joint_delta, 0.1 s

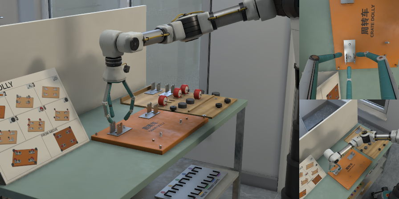R joints 69 28 -74 69 70 -92 -65, 688 -222 79, -4 -3 -100, -22 97 -2, 54, tips 0 -34 199, 29 17 199, -28 16 199. Torso joints 469. Base. Camera 1031 1456 636, -26 -93 -27, -96 27 0

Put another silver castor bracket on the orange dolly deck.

R489591522602512477662491t500502500i497498500m503498499 B500500500
